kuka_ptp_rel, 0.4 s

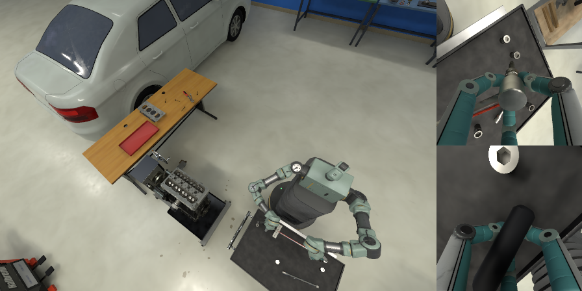R joints 63 36 -64 107 114 -129 -70, 494 -178 843, 8 0 -100, -100 0 -8, 0, tips 0 -11 141, 1 10 140, 0 -1 137. L joints 123 14 -122 92 148 -117 13, 506 166 1033, 1 48 -87, 1 87 48, 15, tips 0 22 145, 12 -7 145, -9 -5 145. Torso joints 321. Base. Camera 783 -302 2515, -36 -35 -87, -58 81 -9

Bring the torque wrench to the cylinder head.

R: PTP_REL {A1 0.01, A2 -0.23, A3 0.19, A4 -0.77, A5 -0.18, A6 0.02, A7 -0.63}
R: GRIP(15.2)
R: SET_thumb({thumb_x 0.0, thumb_y -3.7, thumb_z 6.4})
R: SET_index({index_x 5.0, index_y 3.3, index_z 8.5})
R: SET_middle({middle_x -5.5, middle_y 2.8, middle_z 7.6})
L: PTP_REL {A1 -0.03, A2 -0.01, A3 0.01, A4 -0.06, A5 0.00, A6 -0.02, A7 -0.02}
L: GRIP(27.5)
L: SET_thumb({thumb_x 0.0, thumb_y -4.2, thumb_z -4.0})
L: SET_index({index_x -3.1, index_y 2.0, index_z -7.0})
L: SET_middle({middle_x 5.1, middle_y 2.0, middle_z -7.1})
